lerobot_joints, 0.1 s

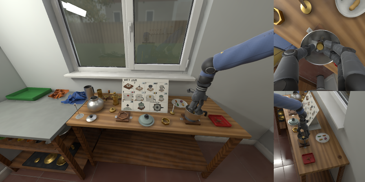R joints -20 136 -1 119 -46 25 -155, 598 -541 102, -1 0 -100, 39 -92 0, 27, tips 0 -25 176, 15 24 178, -15 24 178. Torso joints 525. Base. Camera 144 -23 577, 86 -15 -49, -17 -98 0
{"j1.pos": -20.1, "j2.pos": 136.3, "j3.pos": -0.7, "j4.pos": 118.8, "j5.pos": -45.9, "j6.pos": 25.0, "j7.pos": -155.4, "grip.pos": 18, "thumb_x.pos": 0.0, "thumb_y.pos": -25.2, "thumb_z.pos": 176.3, "index_x.pos": 15.2, "index_y.pos": 23.9, "index_z.pos": 177.9, "middle_x.pos": -15.2, "middle_y.pos": 24.5, "middle_z.pos": 177.9, "t1.pos": 525.3, "forward.pos": 0.0, "left.pos": 0.0, "turn_left.pos": 0.0}

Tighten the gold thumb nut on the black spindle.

{"j1.pos": -20.2, "j2.pos": 136.2, "j3.pos": -0.7, "j4.pos": 118.7, "j5.pos": -45.8, "j6.pos": 25.0, "j7.pos": -155.6, "grip.pos": 17, "thumb_x.pos": 0.0, "thumb_y.pos": -23.2, "thumb_z.pos": 176.3, "index_x.pos": 15.2, "index_y.pos": 21.5, "index_z.pos": 177.9, "middle_x.pos": -15.2, "middle_y.pos": 22.0, "middle_z.pos": 177.9, "t1.pos": 525.2, "forward.pos": 0.0, "left.pos": 0.0, "turn_left.pos": 0.0}
